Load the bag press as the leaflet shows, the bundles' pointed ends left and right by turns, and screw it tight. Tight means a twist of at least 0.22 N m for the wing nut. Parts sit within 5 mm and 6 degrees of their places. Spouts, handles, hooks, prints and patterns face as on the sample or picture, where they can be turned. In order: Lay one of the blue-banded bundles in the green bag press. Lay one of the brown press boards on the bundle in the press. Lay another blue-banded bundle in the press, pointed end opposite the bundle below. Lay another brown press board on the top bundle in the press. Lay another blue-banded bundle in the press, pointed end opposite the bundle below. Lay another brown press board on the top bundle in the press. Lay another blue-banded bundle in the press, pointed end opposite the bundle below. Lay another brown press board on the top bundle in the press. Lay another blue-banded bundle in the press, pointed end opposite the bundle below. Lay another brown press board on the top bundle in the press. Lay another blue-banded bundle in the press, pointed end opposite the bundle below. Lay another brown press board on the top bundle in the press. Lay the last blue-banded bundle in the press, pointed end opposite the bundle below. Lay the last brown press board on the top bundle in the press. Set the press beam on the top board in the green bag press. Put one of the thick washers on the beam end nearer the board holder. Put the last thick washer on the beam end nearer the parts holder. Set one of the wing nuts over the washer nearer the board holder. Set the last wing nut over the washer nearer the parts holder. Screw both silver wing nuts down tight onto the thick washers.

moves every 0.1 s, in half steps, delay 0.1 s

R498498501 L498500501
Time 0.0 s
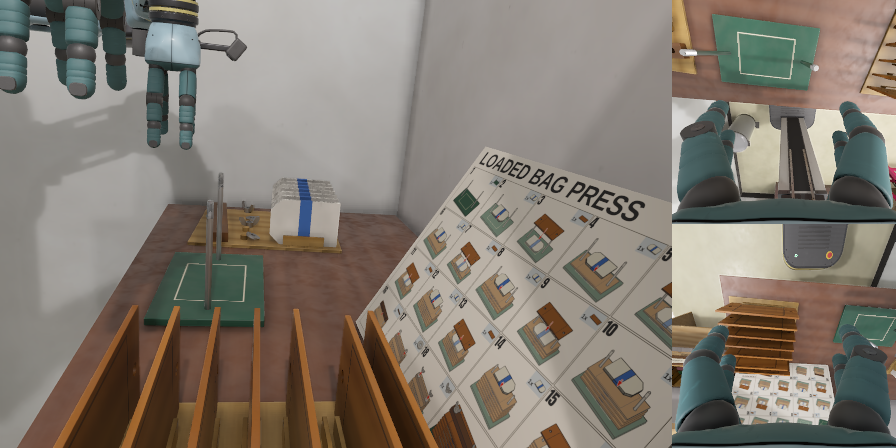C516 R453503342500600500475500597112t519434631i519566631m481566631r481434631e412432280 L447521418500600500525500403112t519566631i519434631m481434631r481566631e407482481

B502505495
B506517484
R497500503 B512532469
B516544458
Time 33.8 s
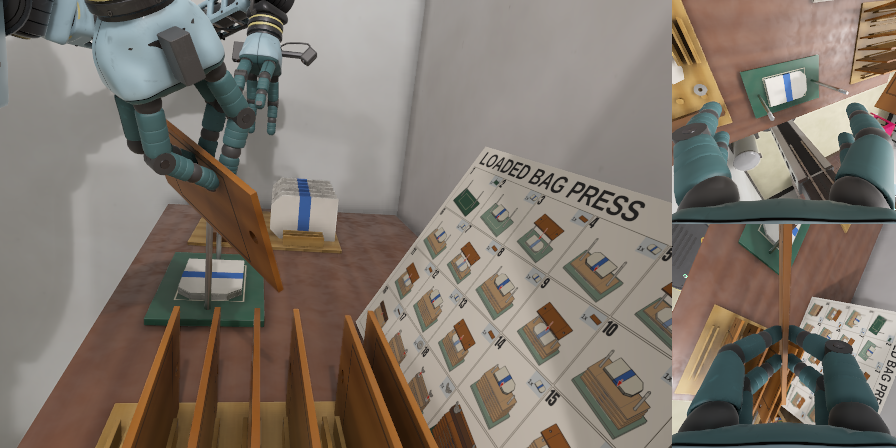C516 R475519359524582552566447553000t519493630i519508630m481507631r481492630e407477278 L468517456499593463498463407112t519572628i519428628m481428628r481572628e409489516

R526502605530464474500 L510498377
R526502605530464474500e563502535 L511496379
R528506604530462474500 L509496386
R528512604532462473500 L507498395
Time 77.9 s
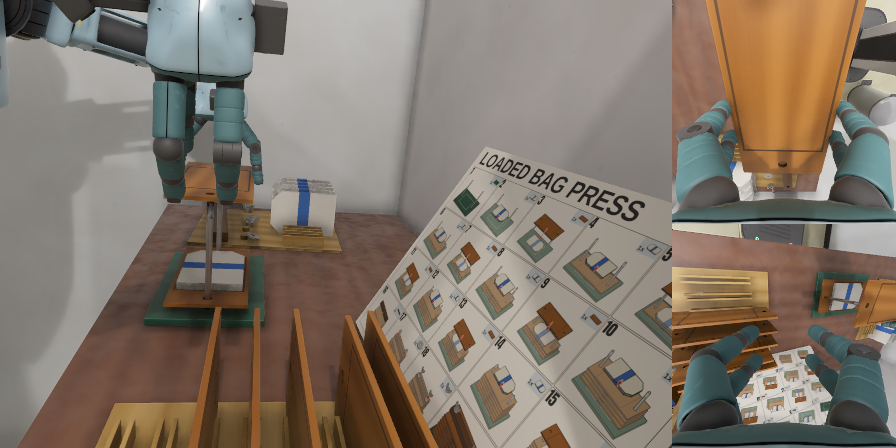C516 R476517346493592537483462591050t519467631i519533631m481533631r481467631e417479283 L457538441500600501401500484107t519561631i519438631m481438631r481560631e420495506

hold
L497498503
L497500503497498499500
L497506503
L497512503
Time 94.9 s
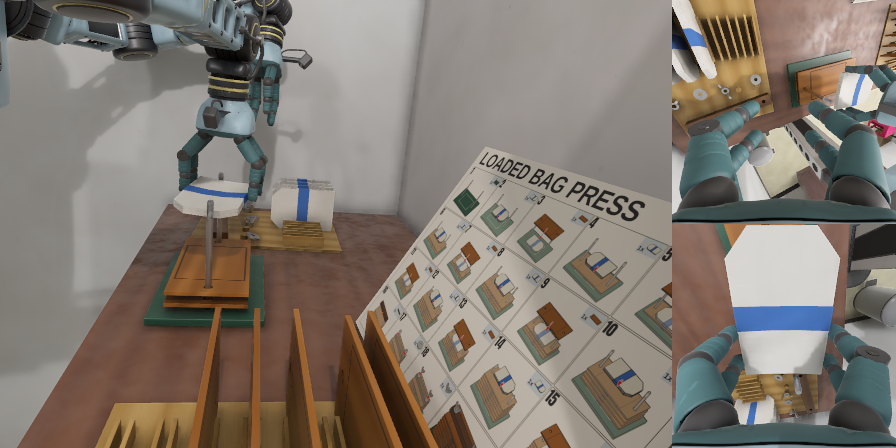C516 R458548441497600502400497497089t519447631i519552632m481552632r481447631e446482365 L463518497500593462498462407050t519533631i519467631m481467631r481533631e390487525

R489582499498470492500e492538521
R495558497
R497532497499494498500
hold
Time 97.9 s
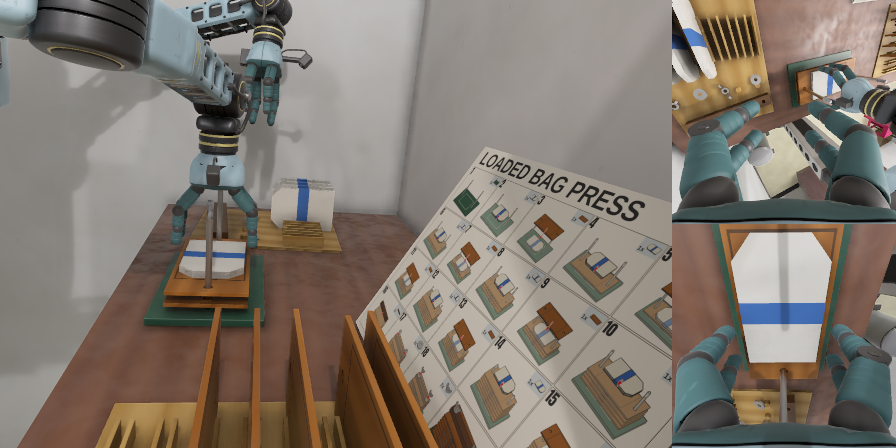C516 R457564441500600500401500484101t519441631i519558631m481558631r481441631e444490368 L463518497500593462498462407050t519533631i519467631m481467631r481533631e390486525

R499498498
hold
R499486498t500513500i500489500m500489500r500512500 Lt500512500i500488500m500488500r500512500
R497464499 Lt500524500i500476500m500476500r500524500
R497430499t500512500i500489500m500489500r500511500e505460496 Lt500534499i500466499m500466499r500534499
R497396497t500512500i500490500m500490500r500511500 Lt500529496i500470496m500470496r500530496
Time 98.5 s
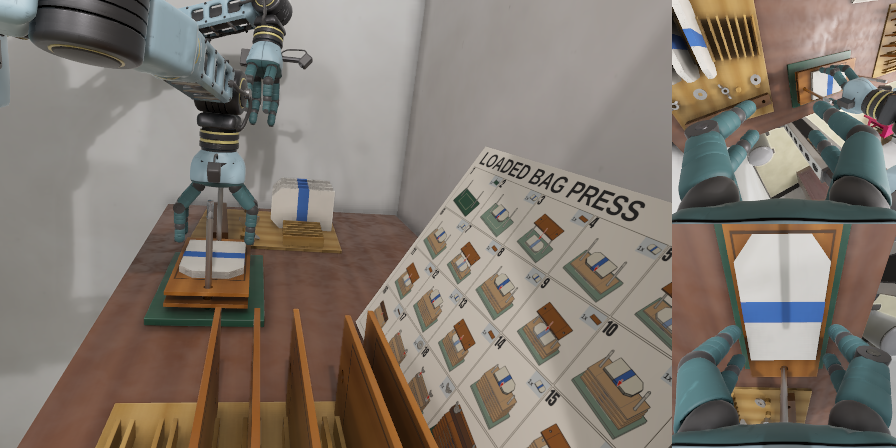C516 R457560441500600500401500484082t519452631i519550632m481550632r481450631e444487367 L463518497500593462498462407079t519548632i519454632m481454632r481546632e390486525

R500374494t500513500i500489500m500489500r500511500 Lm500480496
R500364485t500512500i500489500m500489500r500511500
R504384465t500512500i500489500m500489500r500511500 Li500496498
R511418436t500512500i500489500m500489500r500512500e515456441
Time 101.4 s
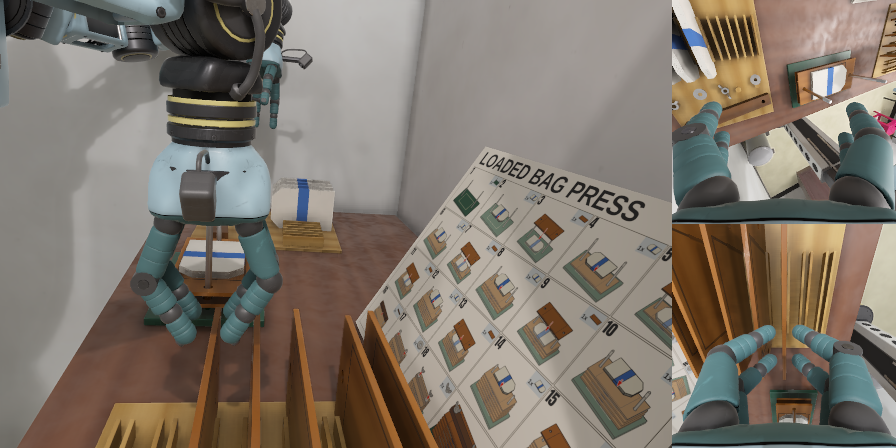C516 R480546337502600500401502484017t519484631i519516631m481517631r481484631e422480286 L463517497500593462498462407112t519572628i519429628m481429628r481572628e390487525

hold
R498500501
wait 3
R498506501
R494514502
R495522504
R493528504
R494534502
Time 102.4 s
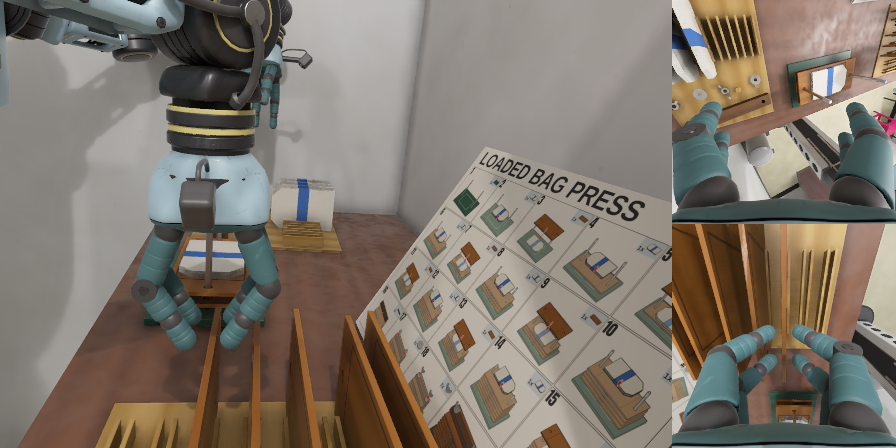C516 R480548338502600500401502484017t519484631i519516631m481517631r481484631e423481287 L463517497500593462498462407112t519572628i519429628m481429628r481572628e390487525

R496540501
R497538499
R497532499
R499520498
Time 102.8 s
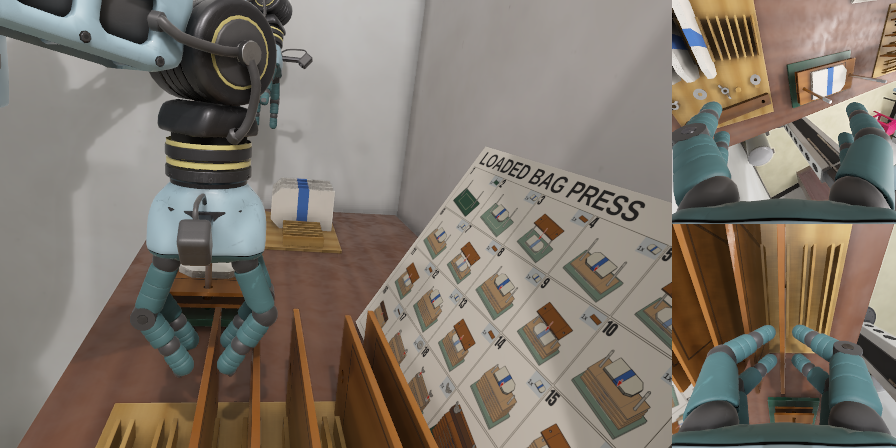C516 R480554338502600500401502484017t519484631i519516631m481517631r481484631e423483287 L463517497500593462498462407112t519572628i519429628m481429628r481572628e390487525

hold
hold
R498500501
hold
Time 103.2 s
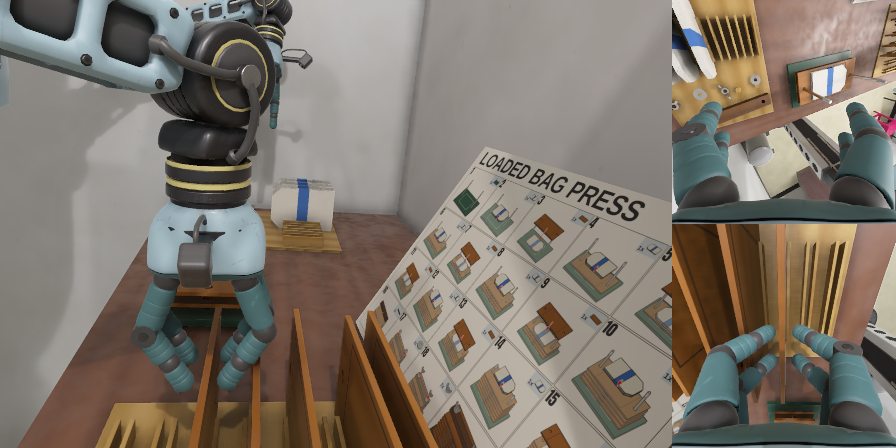C516 R480556338502600500401502484017t519484631i519516631m481517631r481484631e423483287 L463517497500593462498462407112t519572628i519429628m481429628r481572628e390487525

hold
R500498500t500504500i500495500m500495500r500504500
hold
Rm500495500r500505500
Rt500504500i500495500m500495500r500505500
Rt500504500i500495500m500495500r500504500
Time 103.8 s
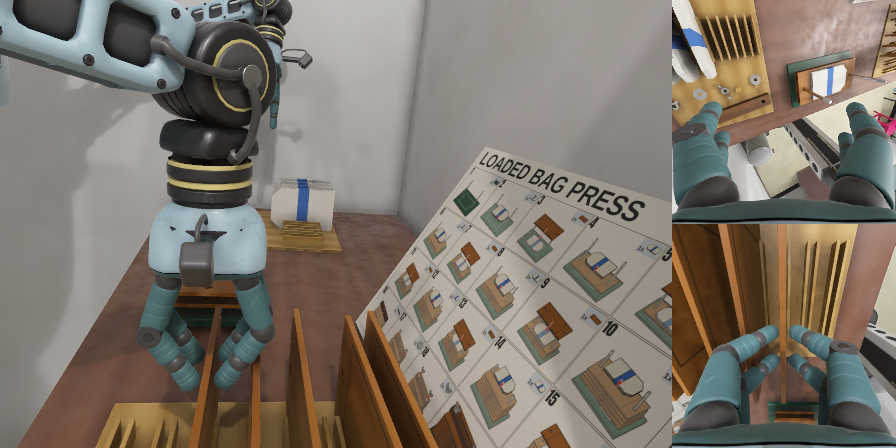C516 R480556338502600500401502484008t519488631i519512631m481512631r481488631e424483287 L463517497500593462498462407112t519572628i519429628m481429628r481572628e390487525

Ri500495500m500495500r500505500
Rt500504500i500498500m500495500r500499500
R499498498t500505498i500490496m500490496r500510496
R499488498t500517490i500473483m500473483r500527483
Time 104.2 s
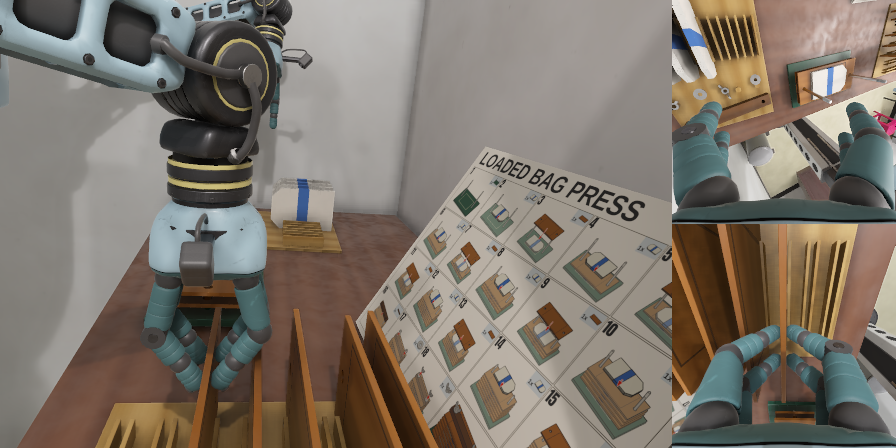C516 R480556338502600500401502484003t519490631i519509632m481509632r481490631e424483287 L463517497500593462498462407112t519572628i519429628m481429628r481572628e390487525

R497470499t500527482i500461468m500461468r500540468
R497434499t500528480i500459464m500460464r500542464
R496400499503504501500t500527481i500460465r500541465
R497376505506512506500m500461465e498460501
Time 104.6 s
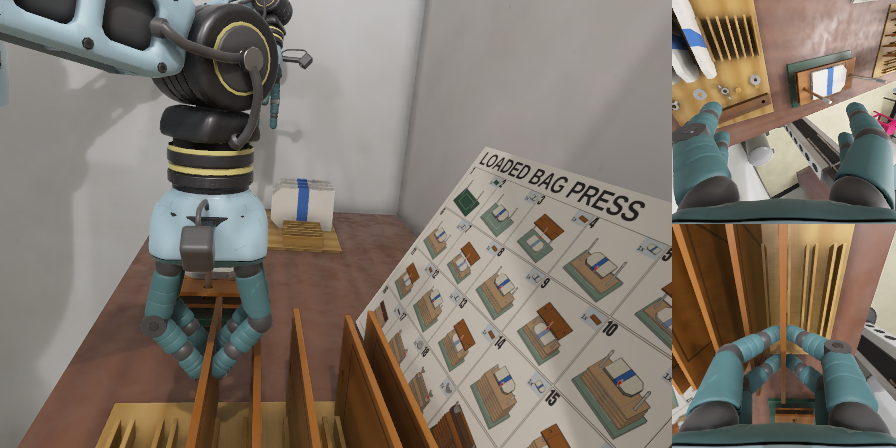C516 R480550338502600500401502484000t519492629i519507630m481507630r481492630e422481287 L463517497499593462498462407112t519572628i519429628m481429628r481572628e390487525

R497364511513522515500t500526482
R499360523517530522500
R501362537520534525500
R503378551523536526500
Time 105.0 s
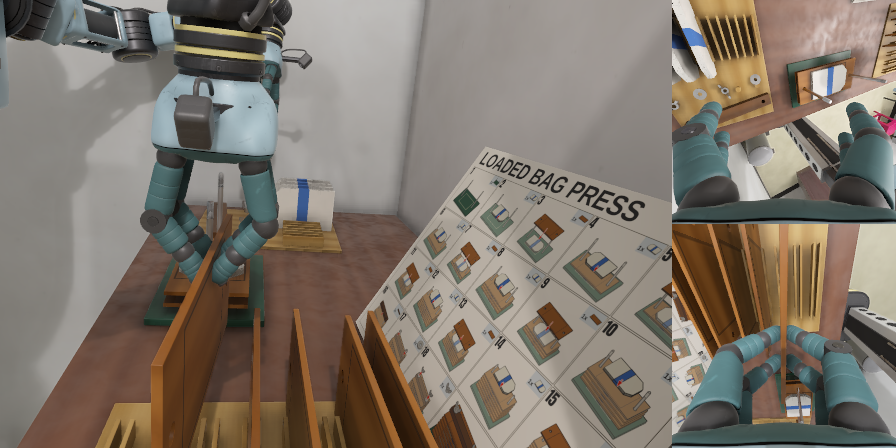C516 R480529340495600508400495497000t519492629i519507630m481507630r481492630e424475288 L463517497500593462498462407112t519572628i519429628m481429628r481572628e390488525

R506400559523538528500 L499498496
R507436563523540528500 L498498482
R508466565523540528500 L501498462
R508488565523540528500e528498529 L506498431
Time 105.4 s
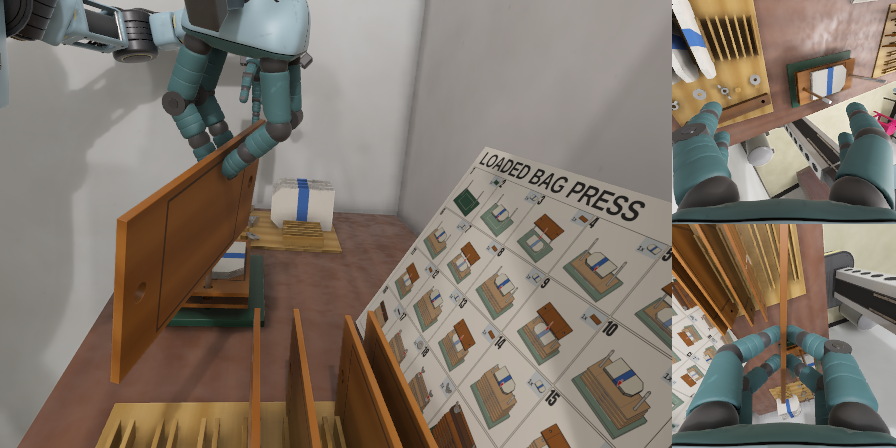C516 R481514350484596522403480516000t519492629i519507630m481507630r481492630e429472293 L463517496500593462498462407112t519572628i519429628m481429628r481572628e391488525

R509498564523540526500 L508498405
R509500564525540526500 L509496386500502500500
R508502565525538526500 L508496378
R508500565525538526500 L509496376
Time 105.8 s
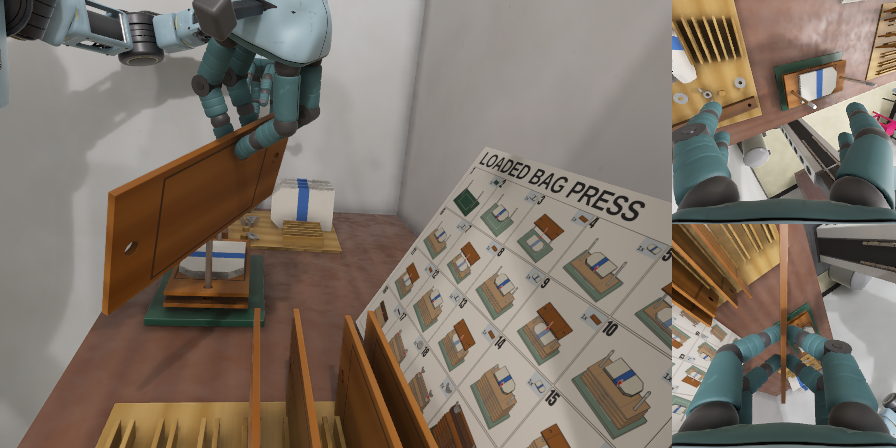C516 R483513361476589539413462533000t519492629i519507630m481507630r481492630e433473297 L465517481499593463498463407112t519572628i519429628m481429628r481572628e397490523

R508500565523538526500 L509496376500500500500
R508500567523540526500 L509496376e565510465
R508500567523540526500 L510496377
R506502565525540526500 L509496376
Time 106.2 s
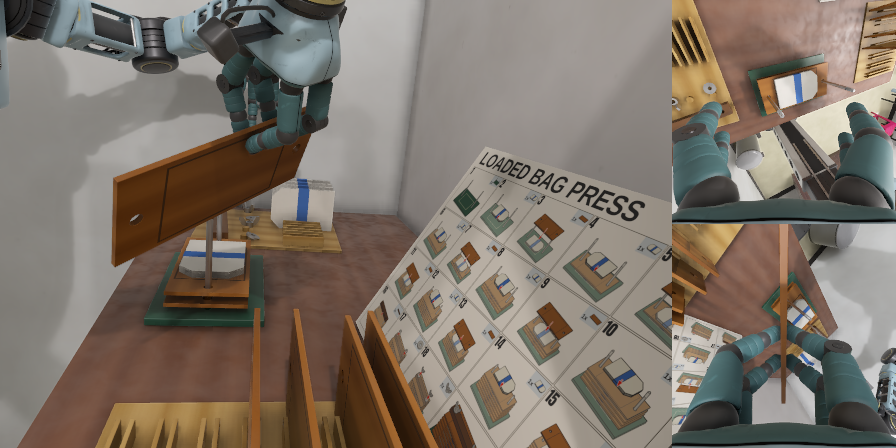C516 R484513372474579555429446544000t519492629i519507630m481507630r481492630e435476299 L467517461499593463498463407112t519572628i519429628m481429628r481572628e407492517

R506502565525540526500e506516506 L510496377
R506502565525540526500 L509496376
R506504565525540526500 L510496377
R506510565523540528500 L509496382
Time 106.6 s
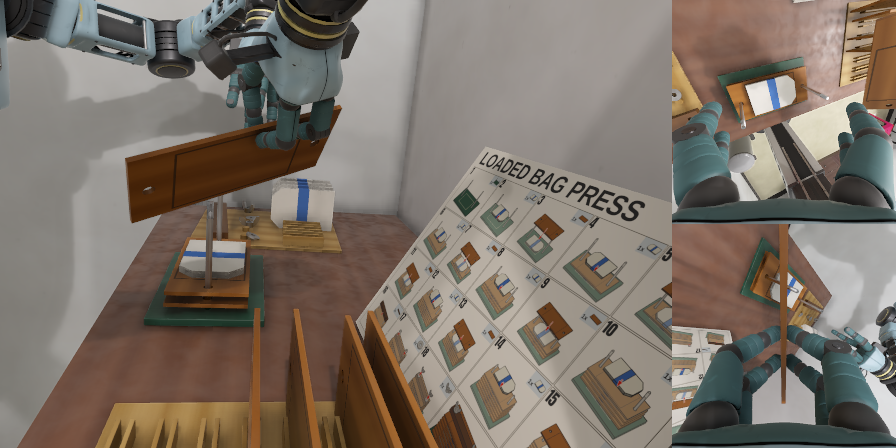C516 R486513384477567570448430550000t519492629i519507630m481507630r481492630e436479300 L469517441499593463498463407112t519572628i519429628m481429628r481572628e418493508

R506520565523540528500 L508498391
R504532566523540526500 L505498417
R504544566525540526500 L502500447
R503550564525540526500 L501510468
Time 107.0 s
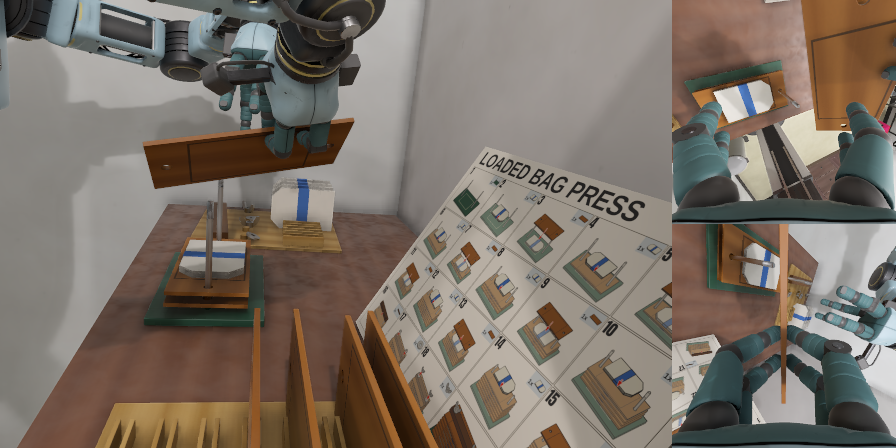C516 R487516394485554583472417549000t519492629i519507630m481507630r481492630e436485301 L471516424499593463498463407112t519572628i519429628m481429628r481572628e426493499

R502552560525540526500 L498526480
R500544548522538524500 L497548478
R500534534519534521500e489548497 L497562476
R498518520513522515500e489544499 L497560476
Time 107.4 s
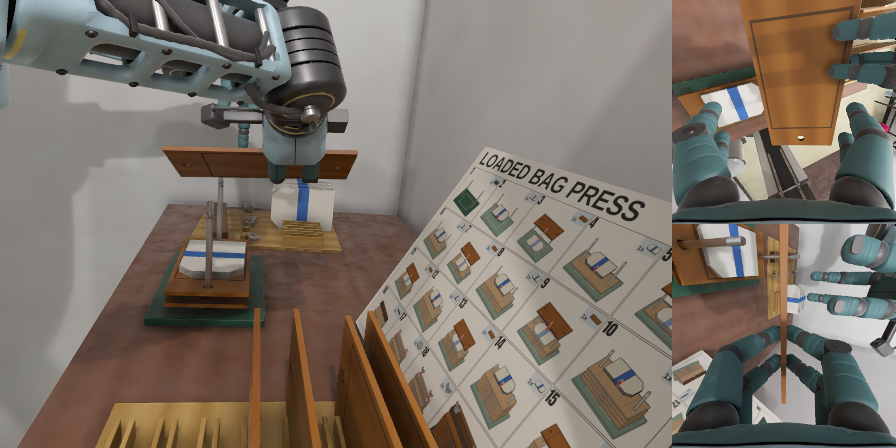C516 R489524404496541591494409541000t519492629i519507630m481507630r481492630e435492301 L471521420499593463498463407112t519572628i519429628m481429628r481572628e427496497

R497508509 L496548480
L496528489
R498500501502502499500
L497504499
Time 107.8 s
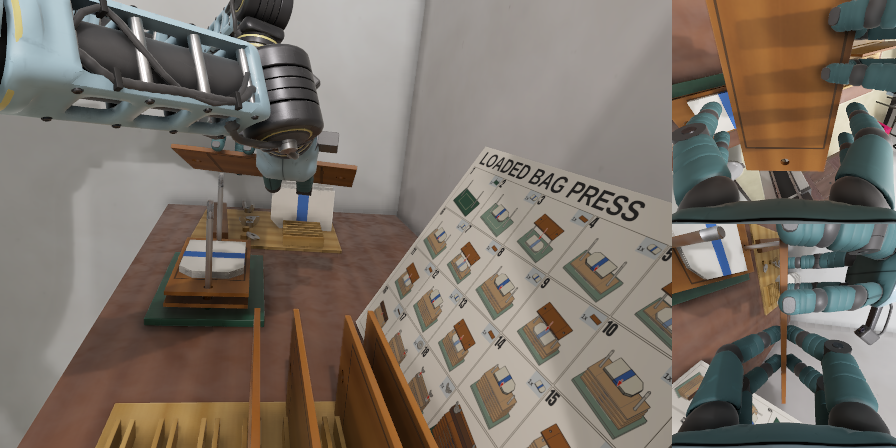C516 R489526406501537593501407537000t519492629i519507630m481507630r481492630e434496301 L471529417499593463498463407112t519572628i519429628m481429628r481572628e427498496

R498498501
hold
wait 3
L497498503
hold
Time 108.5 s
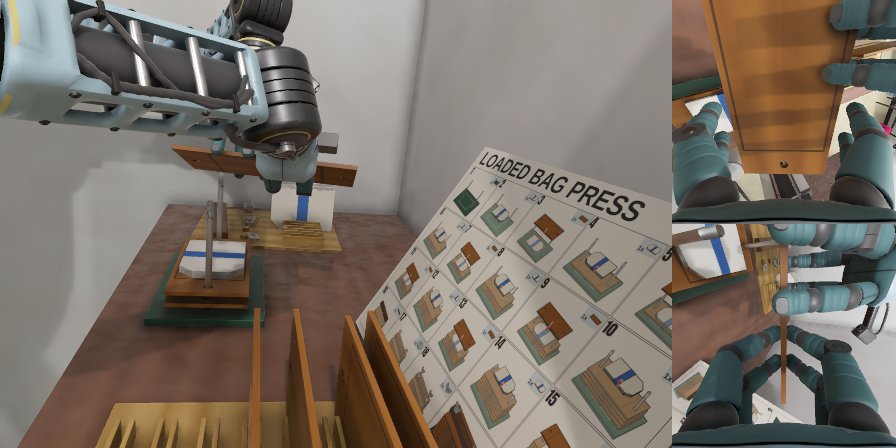C516 R489526406502537593501407537000t519492629i519507630m481507630r481492630e434496300 L471529417499593463498463407112t519572628i519429628m481429628r481572628e427498496

Rt500526483m500460464
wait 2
L499498503498500501500t500487503i500510503m500513503r500488503
L499498504497498503500
Lt500490503i500509503
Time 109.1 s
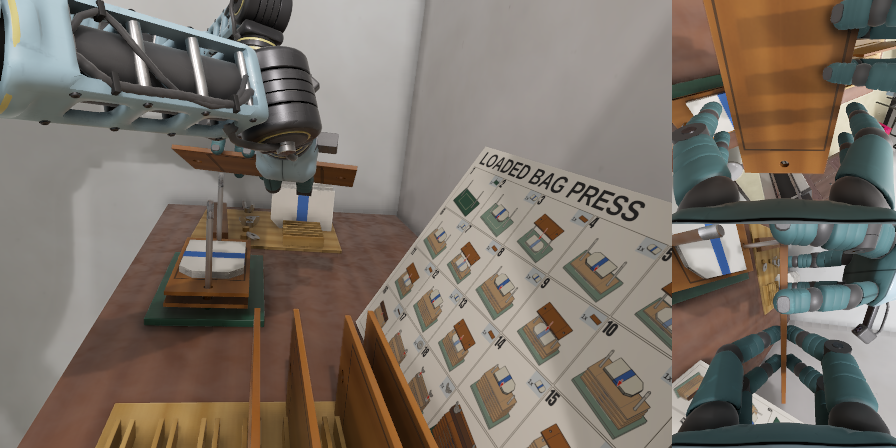C516 R489526406502537593501407537000t519492629i519507630m481507630r481492630e434496300 L471529417499593462498462407112t519566630i519432629m481433630r481567629e426498497

Lt500498501i500509502m500507501r500492501
Lt500493502i500509503m500509503r500491503
Lt500486503i500517504m500517504r500483504
Lt500481503i500523504m500524504r500475505
Lm500524504
